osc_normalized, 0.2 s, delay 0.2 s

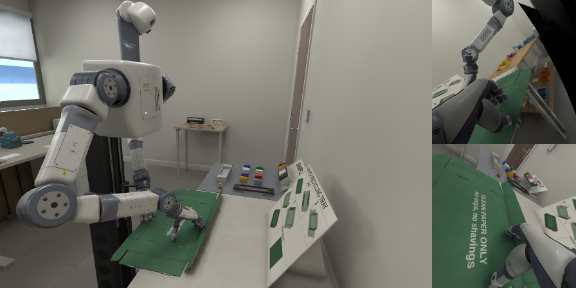R 292 -83 15, 3 3 -100, 52 86 4, 96, tips 15 -13 123, 21 105 124, 3 105 125, -12 106 122, -28 103 103. L 86 -52 13, 29 -41 -87, -49 71 -50, 32, tips 15 -27 123, 21 -74 126, 4 -74 126, -12 -75 122, -27 -77 109. Base. Camera 558 -808 588, -20 94 -26, 98 21 3

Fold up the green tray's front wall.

[0.000, 0.000, 0.000, 0.000, 0.000, 0.000, -1.00, 0.002, 0.007, 0.000, 0.000, 0.000, 0.000, 0.006, 0.005, -0.002, 0.000, 0.000, 0.000, 0.000, 0.000, 0.000, 0.067, 0.002, 0.031, 0.000, 0.000, 0.000, 0.03, -0.003, 0.010, -0.002, 0.000, 0.000, 0.000, 0.000, 0.000, 0.000, 0.000, 0.000, 0.000, 0.000, 0.000, 0.000, 0.000, 0.000, 0.000]
